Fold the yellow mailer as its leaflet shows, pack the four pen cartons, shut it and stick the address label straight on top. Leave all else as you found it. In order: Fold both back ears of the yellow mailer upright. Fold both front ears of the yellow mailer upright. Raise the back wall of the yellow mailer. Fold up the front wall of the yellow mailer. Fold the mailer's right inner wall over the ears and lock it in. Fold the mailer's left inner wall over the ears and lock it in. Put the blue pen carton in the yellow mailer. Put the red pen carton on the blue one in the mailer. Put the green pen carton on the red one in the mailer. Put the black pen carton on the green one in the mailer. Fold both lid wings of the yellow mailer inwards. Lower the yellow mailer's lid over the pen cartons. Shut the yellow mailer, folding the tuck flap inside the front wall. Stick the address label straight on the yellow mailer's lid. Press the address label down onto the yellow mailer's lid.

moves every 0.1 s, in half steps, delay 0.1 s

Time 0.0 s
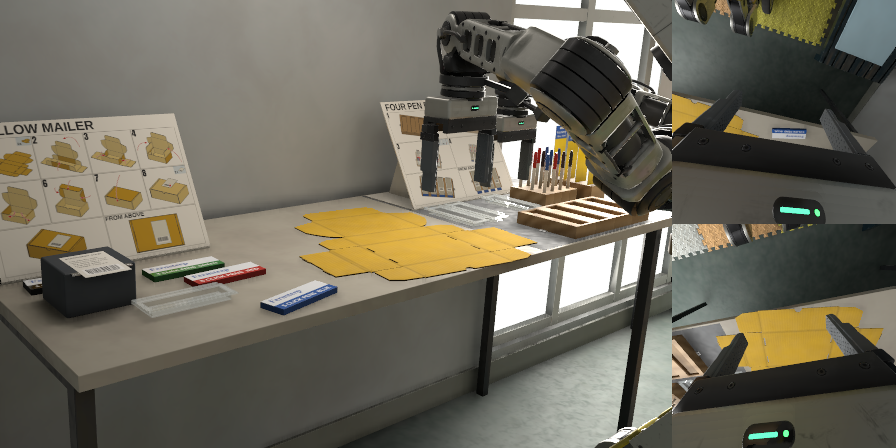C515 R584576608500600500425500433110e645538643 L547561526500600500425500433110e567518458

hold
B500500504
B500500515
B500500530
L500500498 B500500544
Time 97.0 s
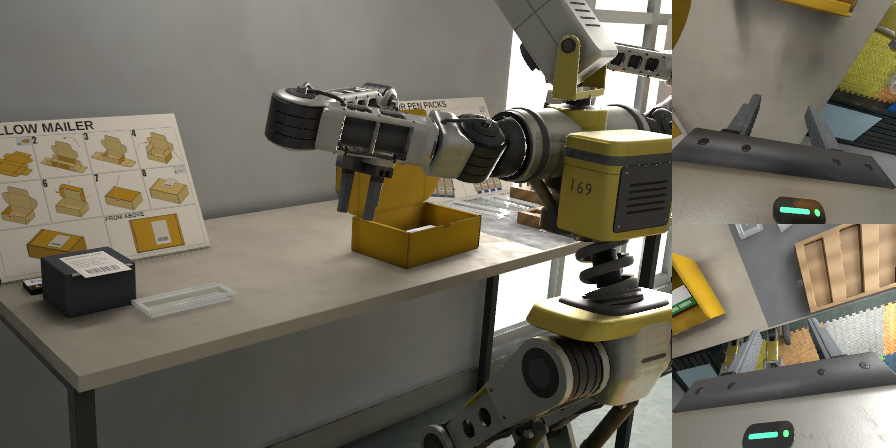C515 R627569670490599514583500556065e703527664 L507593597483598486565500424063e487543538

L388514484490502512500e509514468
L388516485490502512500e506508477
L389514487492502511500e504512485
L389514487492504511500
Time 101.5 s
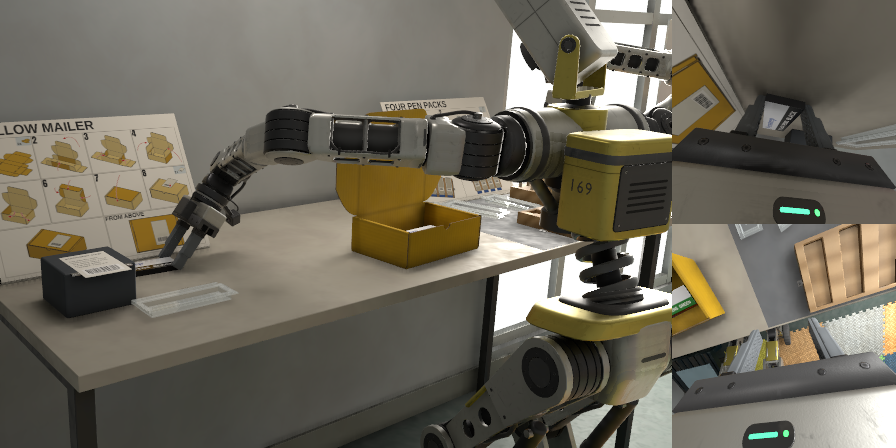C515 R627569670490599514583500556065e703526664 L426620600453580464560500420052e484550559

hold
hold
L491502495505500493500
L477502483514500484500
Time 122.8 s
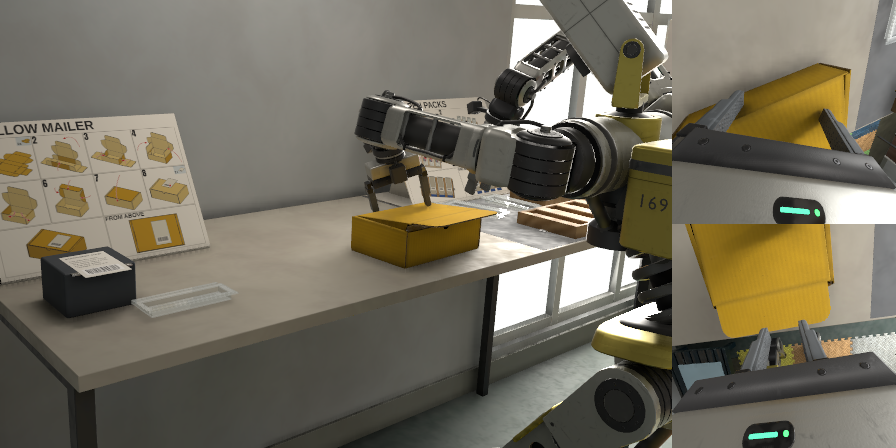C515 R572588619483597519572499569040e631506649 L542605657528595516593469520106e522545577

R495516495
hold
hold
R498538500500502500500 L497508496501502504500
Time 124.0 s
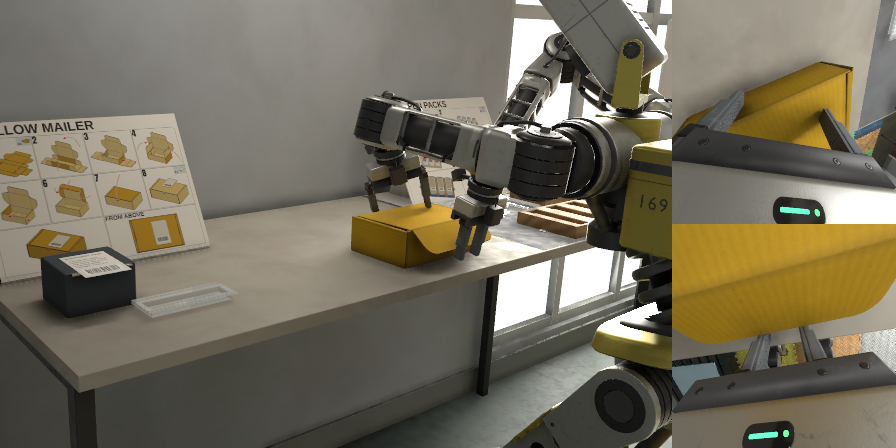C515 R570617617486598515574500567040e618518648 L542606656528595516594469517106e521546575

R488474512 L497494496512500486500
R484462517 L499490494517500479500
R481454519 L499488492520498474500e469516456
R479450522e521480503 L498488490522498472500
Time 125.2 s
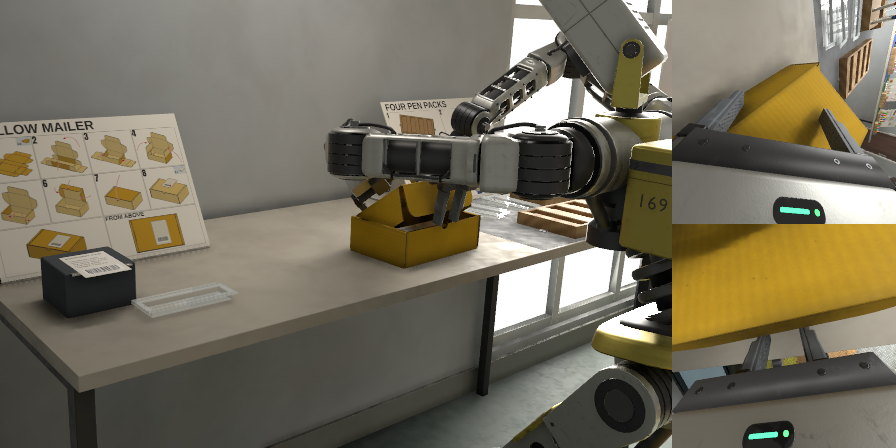C515 R559602629486598515574500567040e623516651 L539601654556571543577437503106e510555559

R491506509 L508512499484502517500
L508518499482502517500
L508520501483502519500
R493508507 L508524501477502524500
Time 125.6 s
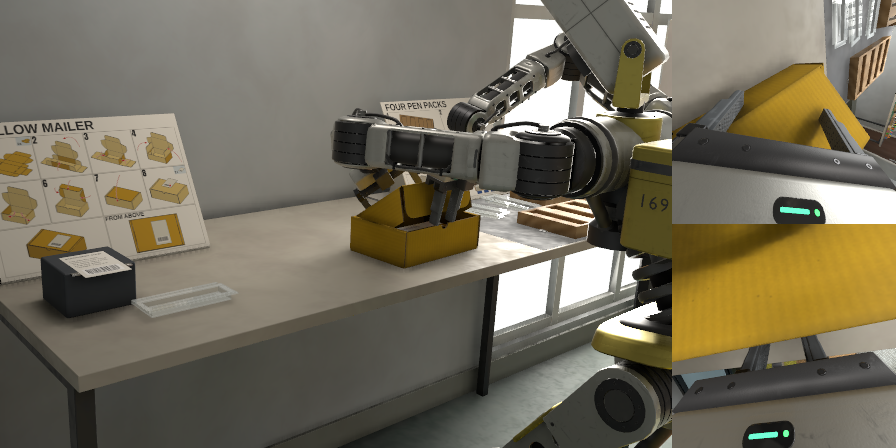C515 R559602630487598515574500567040e623517652 L540601655549579536583445509106e513550564

R495508507 L511526502474502528500
R495504507 L509526503474500526500
R497498505 L508522501477500522500
R500490500 L508526501481500519500
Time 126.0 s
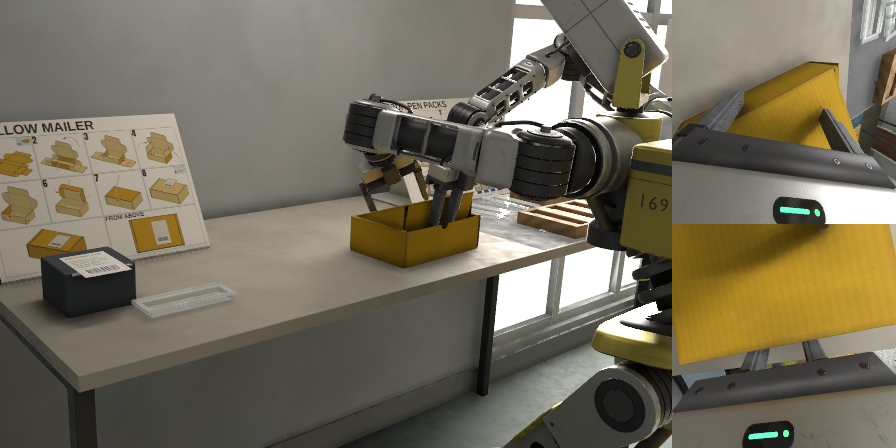C515 R559602630486598515574500567040e623516652 L540603656535591523591461515106e519545572

R505482495 L508530501485500519500
R509478491 L506530499488498516500
R512480486 L504528499490498514500
R519480479 L504524499491498509500
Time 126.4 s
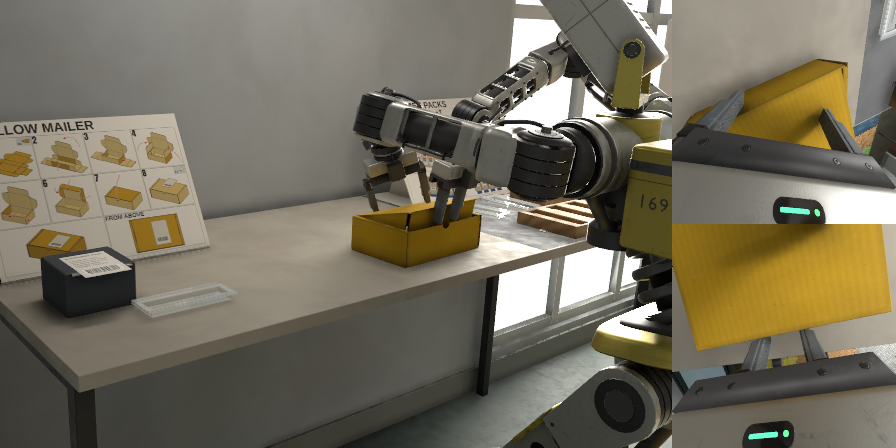C515 R561600627486598515574500567040e625514651 L541604656528595516594469517106e522543577

R524480476
R521482478 L502512498497498505500
R513484494500500500495
R517472530497500496500
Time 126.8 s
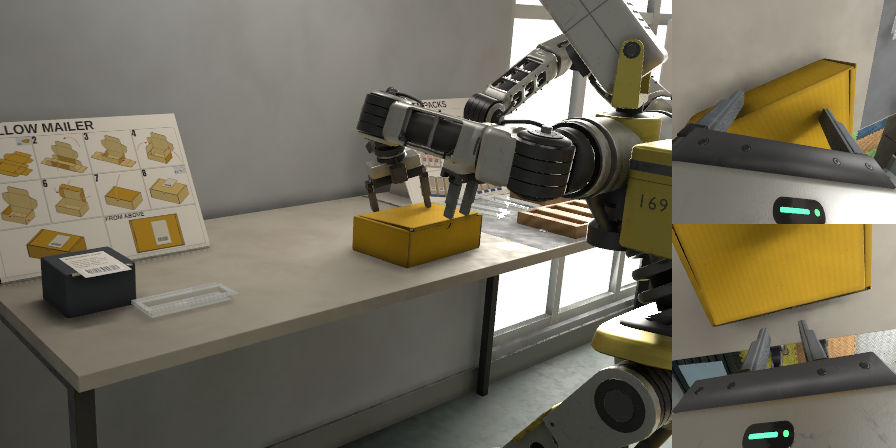C515 R565596623486598516574500567040e628510650 L542606656525596513595473518105e523543578

R527460565493500493500 L500506500
R530460584491500493500 L495496507
R527466591491500493500e562510533 L483482509499500504460
R521476594492500491500 L459464482502504510460
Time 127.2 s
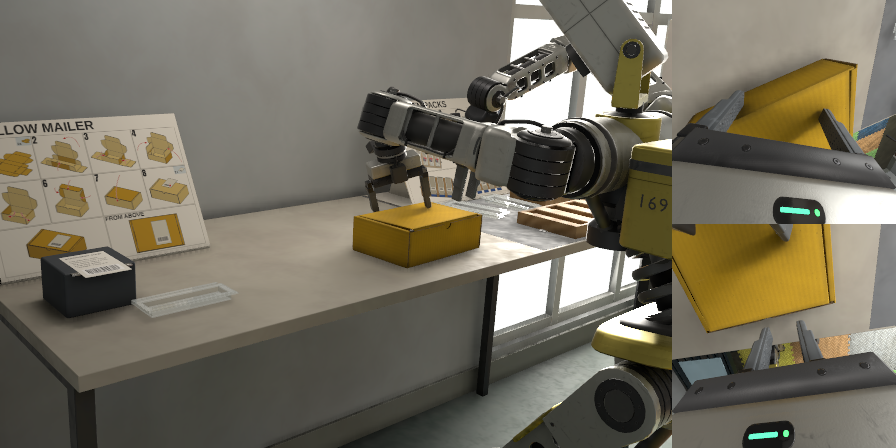C515 R571588637490599511574501567035e642512658 L541605657525596512595473518105e524543579

R515484595492500491500 L439450451505512515460
R513490595492500491500 L427446439507514519460
R512494599493500493500 L427450437505514519466
R512494599493500493500 L429452434505514519500
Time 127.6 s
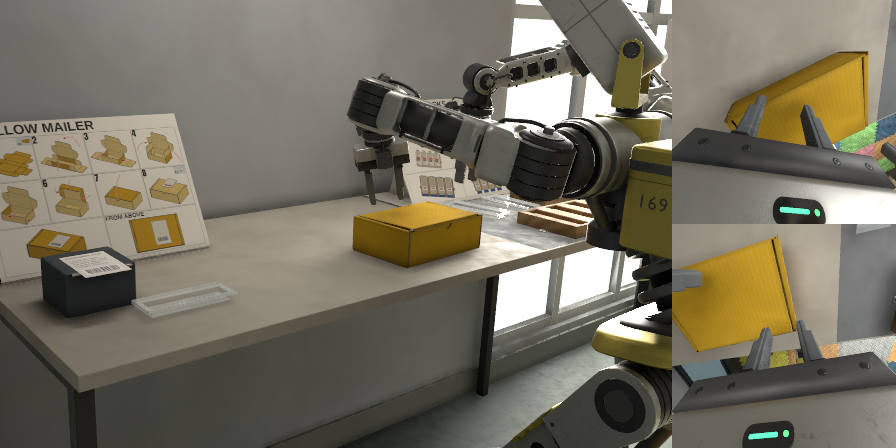C515 R574585658496600504574500567035e648517663 L528594647514598515598484509030e516534565

R511494591495500493500 L428458432505516519500
R507496556497500496500 L428468429505516519500
L429478424503514520500
L430490420503514520500
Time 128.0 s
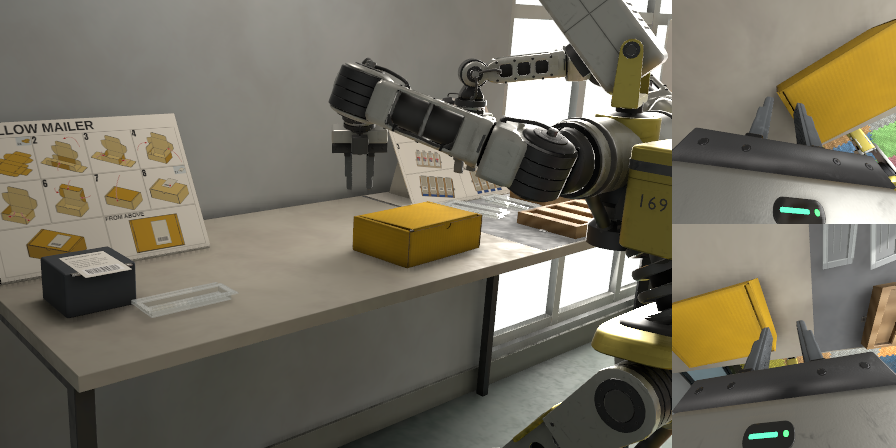C515 R576584674500600500574500567035e648521665 L512586631501598518600499497030e509530547

R498500498 L432498418505514519500
L432502416505514517500
L434502417505516517500e492510410
L434502417505516519500e498514409
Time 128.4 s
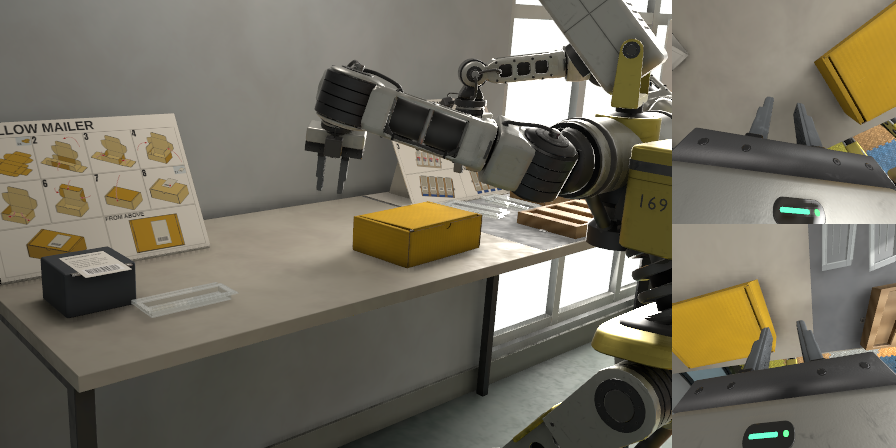C515 R576584674499600501574500567035e648521665 L497585613489597522598514486030e506532526

L432502418505514519500e504520408
L432502418505514519500
L432502418503514520500
L432500418503514520500
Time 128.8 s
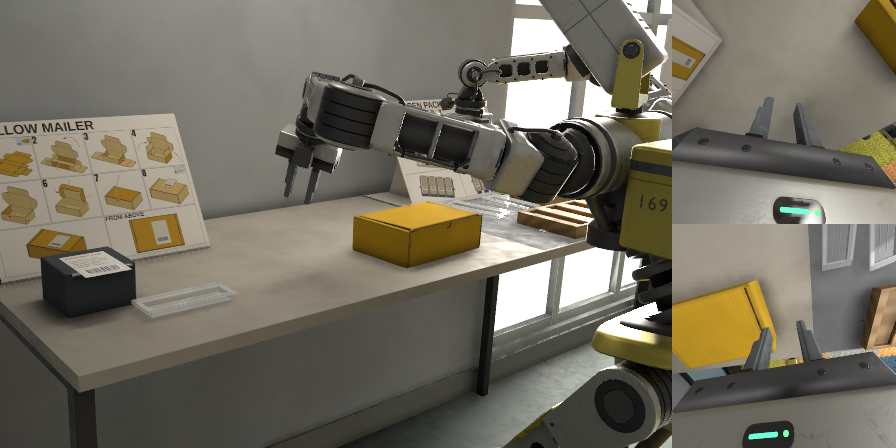C515 R576584674499600501574500567035e648521665 L482586595478593529593529476030e507538506

L434500419505514519500
L434500419505514519500
L434500417505514519500
L432502418505514519500
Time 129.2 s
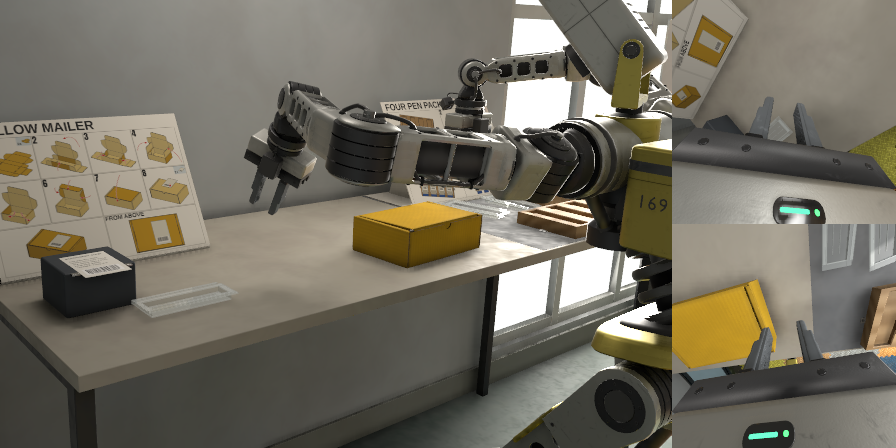C515 R576584674499600501574500567035e648521665 L467586577468588535584544468030e513547489

L432502418505514517500
L434500417505514519500
L434500417505516519500
L434500419505516519500
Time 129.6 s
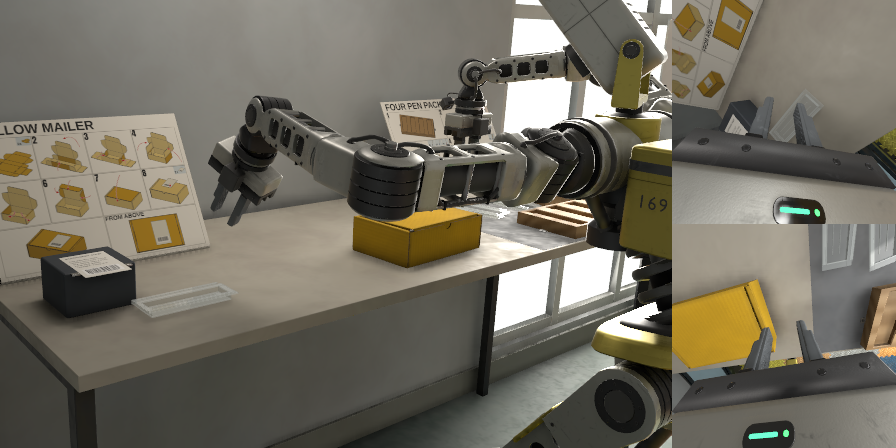C515 R576584674499600501574500567035e648521665 L452586558460581543573556461030e520554479

L434500419503514520500
L434500417503514520500e518520485
L434500417505514519500e513518490
L435500421505514519500e506508497
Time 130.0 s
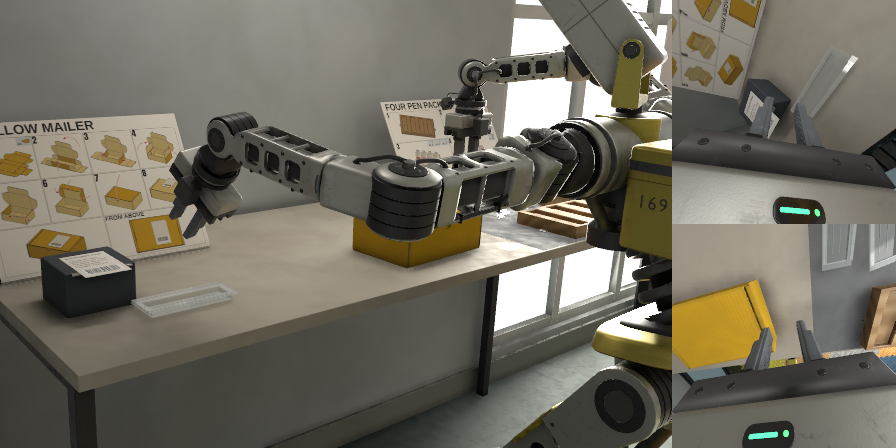C515 R576584674499600501574500567035e648521665 L438586540454573551559567456030e524558475

L436508427505516519500
L440528455505516519500
L445546483503514518500
L463534494502508514500
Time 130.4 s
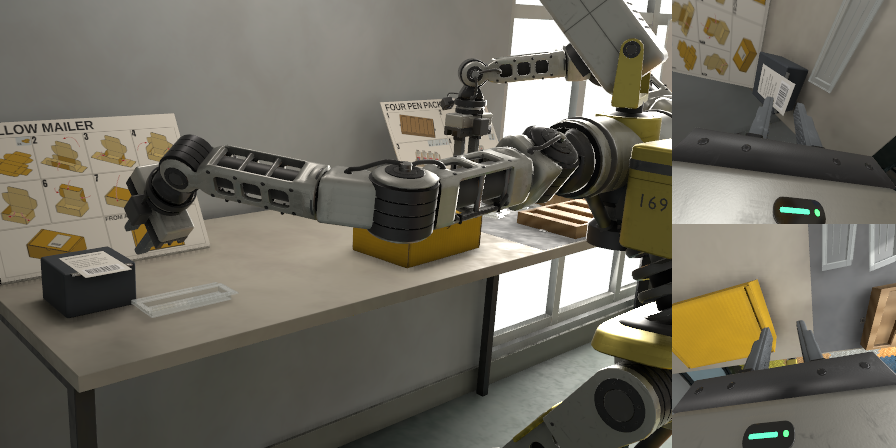C515 R576584674499600501574500567035e648520665 L424590528451564560544577453030e520555479

L486512498
hold
hold
hold
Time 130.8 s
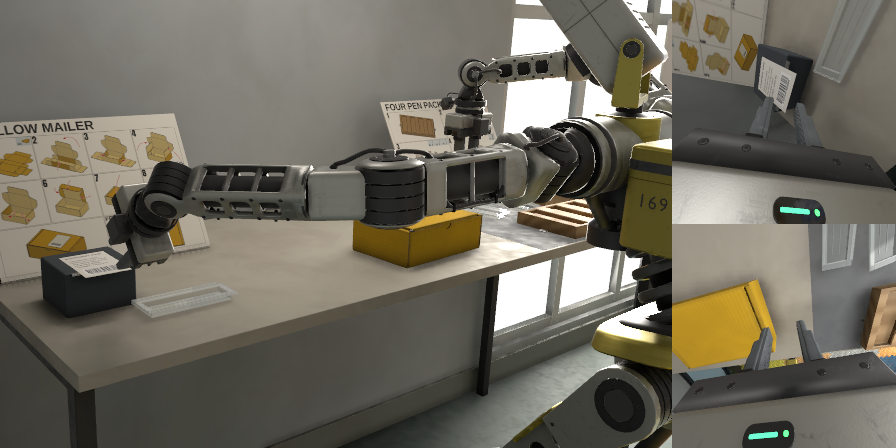C515 R576584674499600501574500567035e648520665 L421593527450561561539579453030e519554480

hold
L486528512
L472554527498502500500
Re500500500 L467548532e462488557
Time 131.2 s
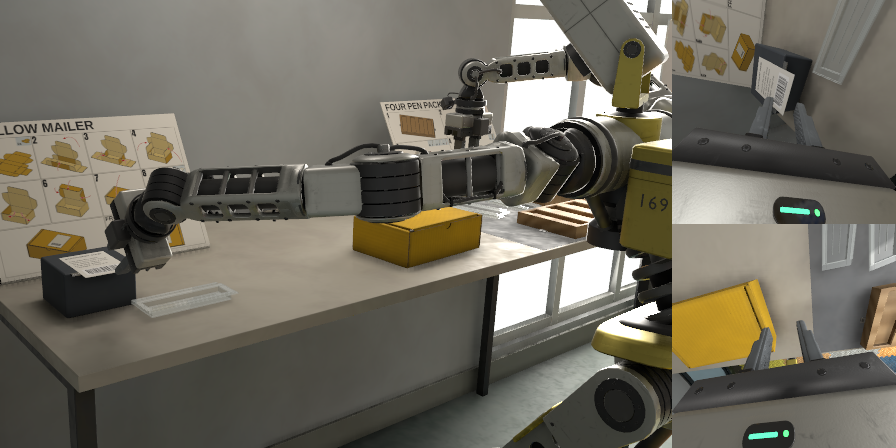C515 R576584674499600501574500567035e648520665 L418599530450562561539579452030e515551486

L473526531
L482512525
L485500519500500500485
L491496509
